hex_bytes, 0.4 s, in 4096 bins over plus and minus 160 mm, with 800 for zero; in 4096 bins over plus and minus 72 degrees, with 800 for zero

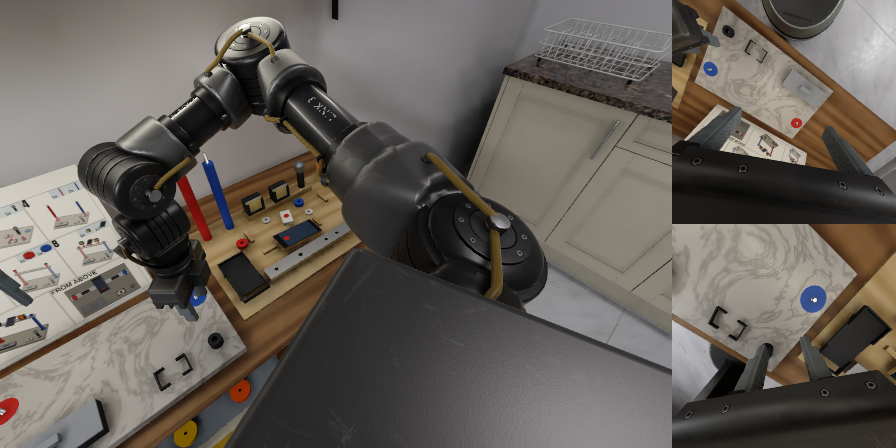R -265 515 299, -3 100 -1, -1 1 100, 44. L -419 330 147, 0 100 0, -47 0 -88, 110. Base. Head -62 45. Camera 614, 0 71 70, 100 0 0

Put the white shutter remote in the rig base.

603B907C27F58099B89A4800800800800800800000800800800800800
